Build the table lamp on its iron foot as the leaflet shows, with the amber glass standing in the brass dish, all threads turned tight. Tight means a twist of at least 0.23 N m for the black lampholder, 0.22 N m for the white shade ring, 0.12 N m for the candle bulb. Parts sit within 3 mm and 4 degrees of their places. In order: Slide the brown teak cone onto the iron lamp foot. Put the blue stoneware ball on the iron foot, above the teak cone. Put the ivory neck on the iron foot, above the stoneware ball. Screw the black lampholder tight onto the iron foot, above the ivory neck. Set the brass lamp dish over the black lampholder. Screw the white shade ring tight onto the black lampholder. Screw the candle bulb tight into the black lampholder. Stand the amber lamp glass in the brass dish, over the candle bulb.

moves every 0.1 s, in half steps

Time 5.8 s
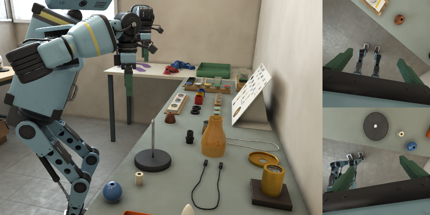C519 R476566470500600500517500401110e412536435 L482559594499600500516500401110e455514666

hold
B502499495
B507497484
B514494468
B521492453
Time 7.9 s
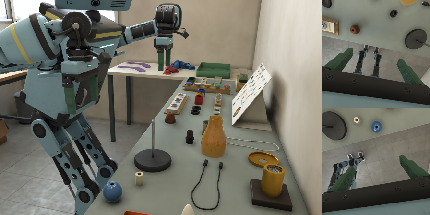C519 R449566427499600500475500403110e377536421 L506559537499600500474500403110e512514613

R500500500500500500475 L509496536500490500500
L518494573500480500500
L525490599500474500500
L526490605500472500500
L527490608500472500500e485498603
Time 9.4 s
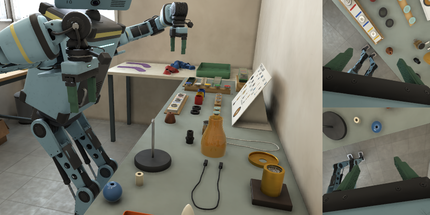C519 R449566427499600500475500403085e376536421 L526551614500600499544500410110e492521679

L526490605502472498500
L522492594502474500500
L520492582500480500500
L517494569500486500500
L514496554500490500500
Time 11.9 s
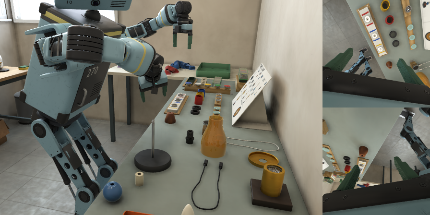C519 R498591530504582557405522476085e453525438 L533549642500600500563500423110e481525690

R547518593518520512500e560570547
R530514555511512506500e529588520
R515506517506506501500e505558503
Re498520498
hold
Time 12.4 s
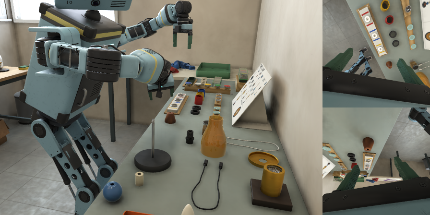C519 R505593543506577564402517488085e461538444 L533549642500600500563500423110e481525690

hold
hold
R500500500
R499498496 L499504496500498502475
R492488468493504503500e485468485 L494522470494498507500
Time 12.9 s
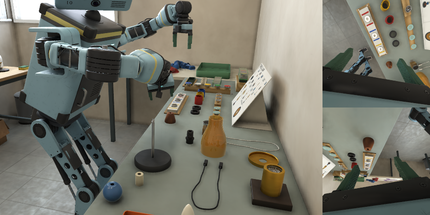C519 R505593543506577564402518488085e460538444 L533549642500600500564500423106e481525690

R484474436486508507500e469432473 L489544441487498512500
R479464412484510509500e452424464 L486562420482498517500
R475462401484512511500 L484570409480498520500
R473462399482512511500 L484570407479498522500
R475460401482512511500 L484568407477496522500
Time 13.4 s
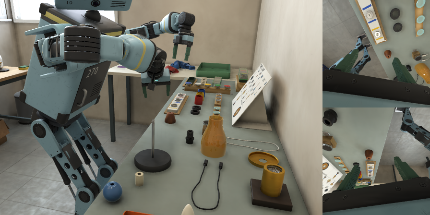C519 R499584520505585552401509495085e447523434 L529565621484597484565499424085e488529685

R475460399480514510500e436474465 L484570407477496522500e529520475
R473460399480514508500e435480469 L482570407479498522500e533518470
R474458397480512508500e435484470 L484568405479498522500
R476460397480512508500 L484568407479498522500
R477460400480514508500 L485570411479496522500
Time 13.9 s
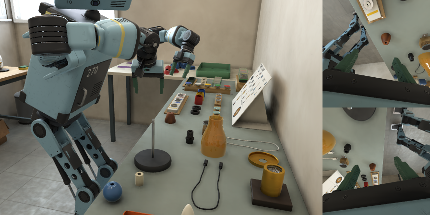C519 R492573493504593536400501507085e429517426 L524583596464587466568499426085e497535676

R475460399480514506500 L486574416479496522500
R476458397480514506500 L487582424479498522500
R476458397480514506500e452504486 L489584434480498520500
R476458395480516506500 L491584451482498519500
R476458395479516504500 L494578468485498515500
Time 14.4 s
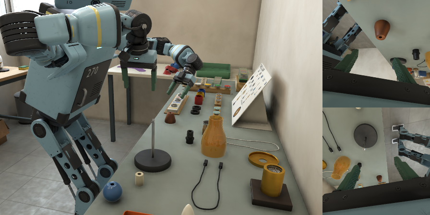C519 R485562466502598520402498520085e415516422 L521605577449571451569500428085e504550665

R476458397479514504500 L495566483488498510500e504538480
R477458400479514504500 L497552493493498507500
R480462408481514502500 L500528498
R481468421485512503500
R485472432489508502500 L500500500
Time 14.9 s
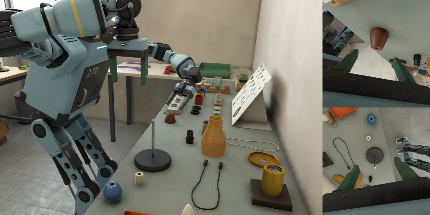C519 R479552442501600504406499533085e406516421 L520616574446564446570500429085e504557662

R489478445492506500500
R494486468
R498496489498500502500
hold
hold
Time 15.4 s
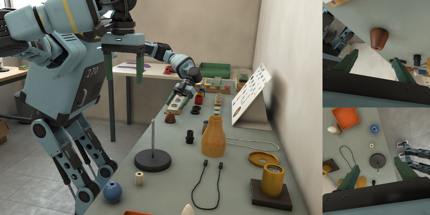C519 R477549434500600500406500535085e404516421 L520616575446565446570500429085e504557662

hold
L491528492
L483554482
L480564480
L483558482500500500500
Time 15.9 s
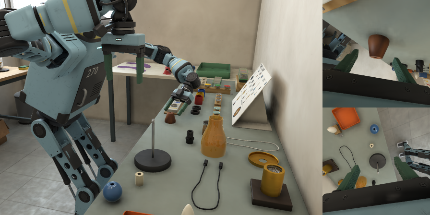C519 R477549434500600500406500535085e405516421 L517625572446564446570500429085e504562659

L485550485
L488536487
L495520493
hold
hold
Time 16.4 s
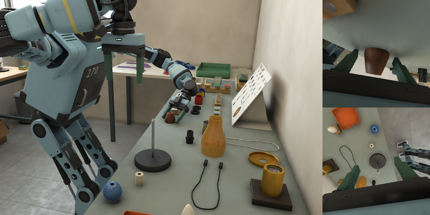C519 R477549434500600500406500535085e405516421 L515633569445564446570500429085e504566656

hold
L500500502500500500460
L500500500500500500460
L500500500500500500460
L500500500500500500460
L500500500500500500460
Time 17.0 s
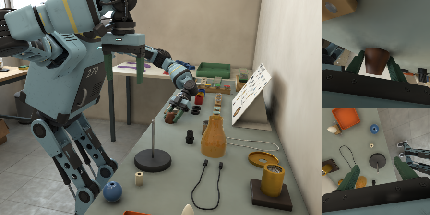C519 R477549434500600500406500535085e405516421 L515633569446564446570500429056e504566656

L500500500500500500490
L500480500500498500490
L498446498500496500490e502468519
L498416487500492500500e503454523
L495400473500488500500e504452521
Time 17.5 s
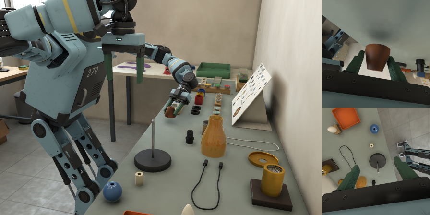C519 R477549434500600500406500535085e404516421 L514620567448565444573500432057e504561660

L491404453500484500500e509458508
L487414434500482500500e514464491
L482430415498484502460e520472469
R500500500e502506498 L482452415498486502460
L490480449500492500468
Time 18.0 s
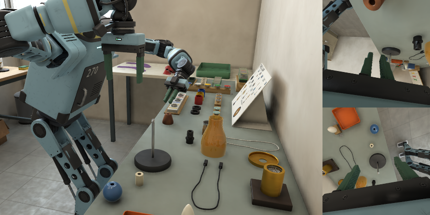C519 R477549434500600500406500535085e405517421 L510601549456564437582500443011e508552655

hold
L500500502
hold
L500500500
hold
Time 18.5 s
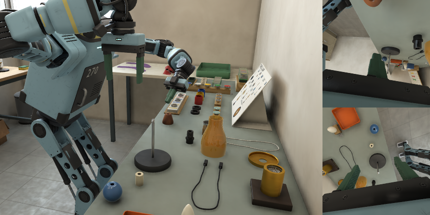C519 R477549434500600500406500535085e405517421 L510602548457565437582500443000e509551654

L505500517500504500540
L513502546500514500540
L522510572500522500540
L526520583500526500540
L525534578500526502540
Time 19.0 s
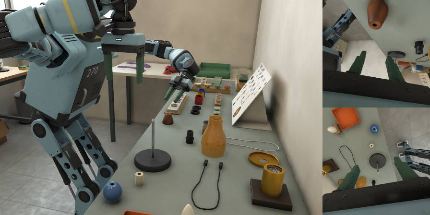C519 R477549434500600500406500535085e405517421 L515604564447565445572500431056e506553659

L520544563500524502536
L512550541500518500500e502514492
L504546519500510500500
L501534506
L500516502502502498500
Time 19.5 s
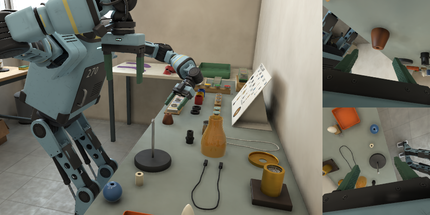C519 R477549434500600500406500535085e405517420 L517615572441564451564500423085e506558658

L502504500
L500500500500500500500
L500500500
hold
L495514493
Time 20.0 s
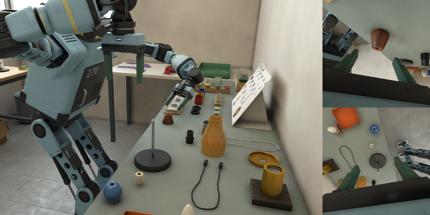C519 R477549434500600500406500535085e405517420 L518616571441564451564500423085e506558658

L485542483
L476560477
L478562477
L481556482
L484546487
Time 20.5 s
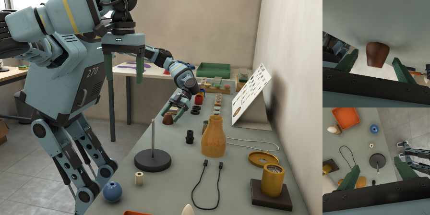C519 R477549434500600500406500535085e405517420 L512630566441564451564500423085e505565653

L489530492
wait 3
L500500500500500500460
L500500500500500500460
L500500500500500500460
hold
hold
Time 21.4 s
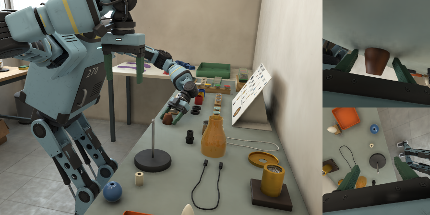C519 R477549434500600500406500535085e405517420 L511633565441564451564500423085e505567652

hold
L500500500500500500460
L500500500500500500460
L500500500500500500490
L500500500500500500490
L500500500500500500490
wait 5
L500496500e502490500
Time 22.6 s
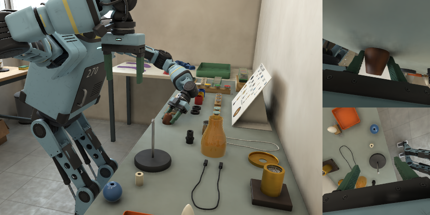C519 R477549434500600500406500535085e405517420 L511633565441564451564500423056e505567652

L500466498500496500500
L501432494500492500500
L499410484500488500500
L496402469500484500500
L490408447500482500500e511456504
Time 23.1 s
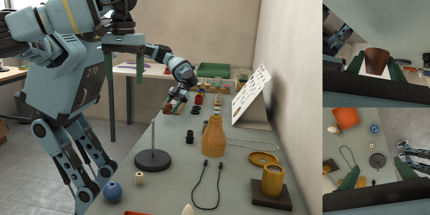C519 R477549434500600500406500535085e405517421 L511615562446565446570500429056e506559657

L488420428498480500500e517460485
L485438413498480500500
L483450403500480500500
L480464398500480502500
L481468394498480500500e524476431
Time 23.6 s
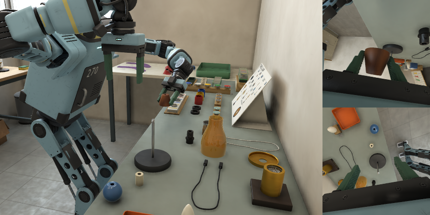C519 R477549434500600500406500535085e405517420 L507599539456564437582500443056e511551647

L481470394498480500500e523468425
L483468394500480500500
L482472396500480500500
L483470394498480500500
L484472399500480500500
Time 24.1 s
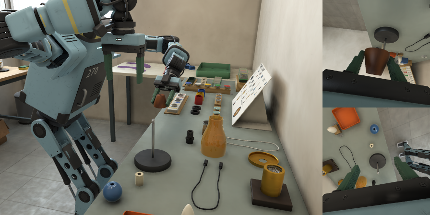C519 R477549434500600500406500535085e405517421 L501591510468564430591500458056e516542625

L483470401500480500500e496444407
L484474409500482498500
L486478420498484498500
L490482437498490500500
L493484452500494500500
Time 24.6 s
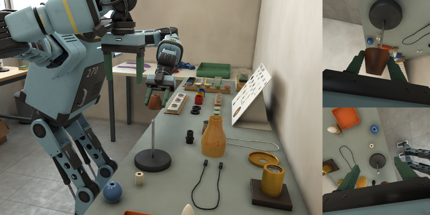C519 R477549434500600500406500535085e405517420 L497585487479564426596500472056e513531603

L497492475
hold
L500500500
hold
L499500496
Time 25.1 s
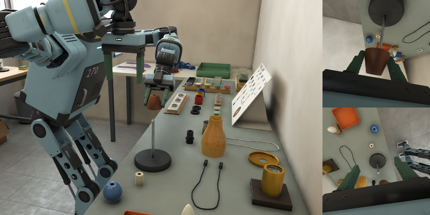C519 R477549434500600500406500535085e405517421 L496584484480564426596500473056e512530599

L500502471
L497504444
L497506436
L498506440
L498510457
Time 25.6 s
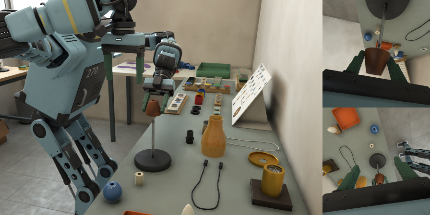C519 R477549434500600500406500535085e405517420 L495585470479565427596500473056e508535588

L500514471
L500516488
L501512496
L502510500e500500502
L500510502e500498500
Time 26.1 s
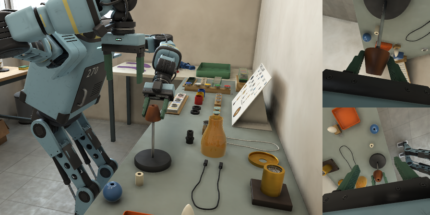C519 R477549434500600500406500535085e405517420 L496589467480564426596500473056e506538584

L500510500
L500510500
hold
hold
hold
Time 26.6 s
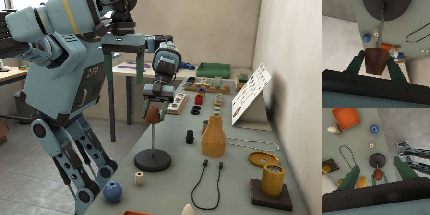C519 R477549434500600500406500535085e405517420 L495591467480564426596500473056e506539584

L500528500
L500558500
L500584500
L502590500
L500594500
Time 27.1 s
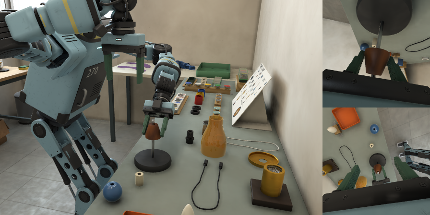C519 R477549434500600500406500535085e405517420 L496606468479564426596500473056e504550583

L500590500e480560490
L500576500e479550492
L500564500e481546494
L500550500e483538494
L502538500e487528495
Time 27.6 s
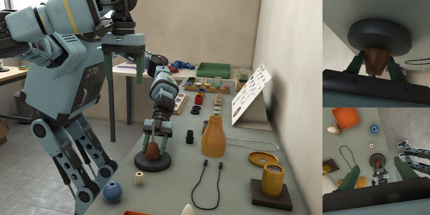C519 R477549434500600500406500535085e405517420 L495627467480564426596500473056e499564580

L502518500
hold
hold
L500500500500500500500
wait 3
L500500500500500500518
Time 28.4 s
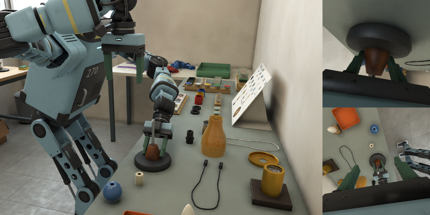C519 R477549434500600500406500535085e405517420 L495627467480564426596500473056e499566580

hold
hold
hold
hold
L506484522
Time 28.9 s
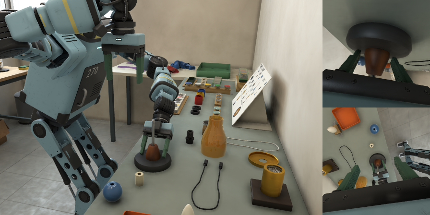C519 R477549434500600500406500535085e405517420 L495627468479564426596500473074e499566580

L513462547
L519430559504498499500
L515404556508500500500e547394548
L513388558513500498500e538380546
L511390566517500497500
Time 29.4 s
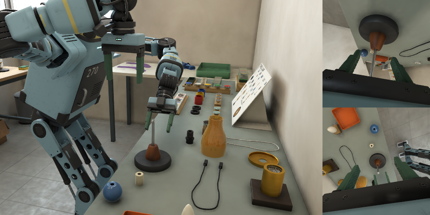C519 R477549434500600500406500535085e405517421 L500605483481569430597500474074e510544593

L515404587519498496500
L521424610521498498500
L524442623521500498500e511428596
L527452630519500498500e504436603
L526460632519500496500
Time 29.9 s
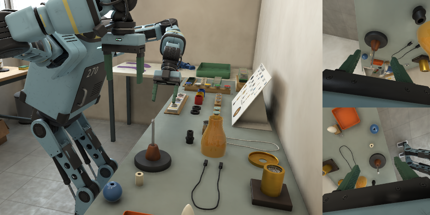C519 R477549434500600500406500535085e405517420 L505589510484580442597501476074e514521616

L526462634519500496500
L526460634519498498500
L528460634521498498500e475468605
L528460636521500496500e467468602
L526460634521500496500e462474596
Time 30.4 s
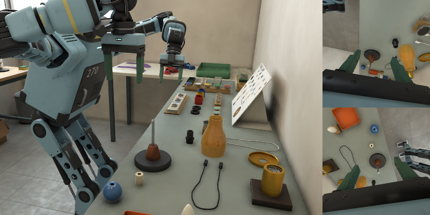C519 R477549434500600500406500535085e405517421 L514577549489590457597501477074e509512645

L526460632521498496500e459484592
L528462634521498496500e454486587
L528460636519500496500e448488585
L528458636519500496500
L528460636521498498500
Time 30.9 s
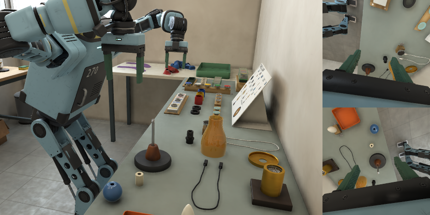C519 R477549434500600500406500535085e405517420 L521566585494596473598501479074e496509669

L528458636521498498500
L528458634521498496500
L528458634521498496500
L527460630519498496500
L524462623517498495500
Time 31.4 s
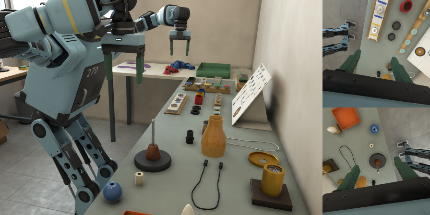C519 R477549434500600500406500535085e405517420 L529555620498599489598500481074e484513684

L523466609517498497500
L520472594515500499500
L517476579511500498500
L513478566509500498500
L508486542
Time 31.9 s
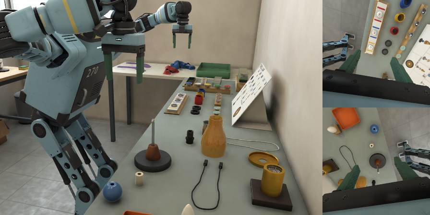C519 R477549434500600500406500535085e405517420 L533549641500600499598500482074e478517690

hold
hold
hold
hold
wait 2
R498500498
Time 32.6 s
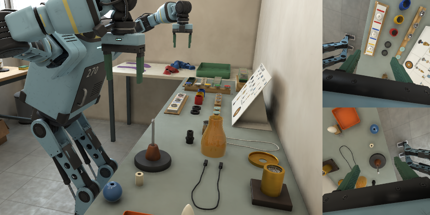C519 R477549434500600500406500535085e405517421 L533548642500600500598500481074e478517690

R497502495498498500500
R495502493498496502500
R494504491498494502500
R492504488496494501500e490498500
R489506485496492501500e485494501
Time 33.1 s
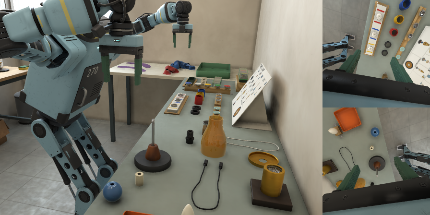C519 R475550432499600497405500531085e403517420 L533549642500600500598500481074e478517690

R487504483495490503500e485494501
R486506481493490503500e488500500
R486508479493490503500e486502499
R484510476493488503500e486502499
R480512476493486505500e486504499
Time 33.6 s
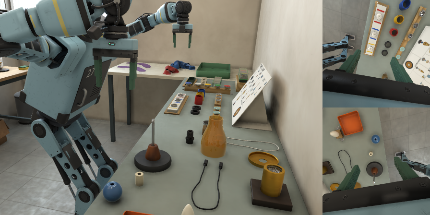C519 R471552426497600491402499521085e400517420 L533548642500600500598500481074e478517690

R478512475493484505500e482500500
R477514475493482507500e480502500
R477514473493480507500e480504500
R475518473494480507500e480506500
R473520472494480509500e480506500
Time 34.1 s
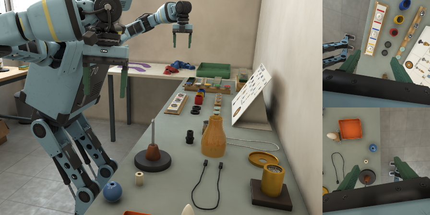C519 R465556419493599485400493503085e394518420 L533548642500600500598500481074e478517690

R473520474496478509500e480508500
R473524474496476509500e478512500
R474526476496474511500e480516498
R474528478496472511500e484516499
R473530480497470514500e484518499
